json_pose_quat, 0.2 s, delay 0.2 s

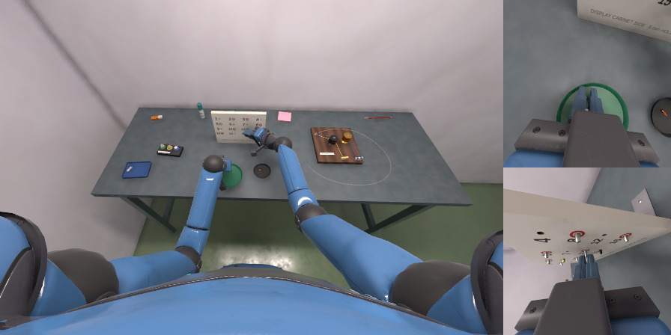R 734 42 104, 64 68 -36, 0 -46 -89, 4. L 587 150 30, 54 2 -84, 4 -100 0, 9. Camera 99 2 759, 55 2 -83, 3 -100 0
{"right": {"position": [0.734, 0.042, 0.104], "rotation": [0.488, -0.805, 0.175, -0.289], "gripper": 0.004}, "left": {"position": [0.587, 0.150, 0.030], "rotation": [0.005, -0.959, -0.020, -0.283], "gripper": 0.009}}

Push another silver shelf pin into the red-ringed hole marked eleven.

{"right": {"position": [0.742, 0.042, 0.105], "rotation": [0.484, -0.805, 0.176, -0.296], "gripper": 0.000}, "left": {"position": [0.588, 0.151, 0.030], "gripper": 0.010}}
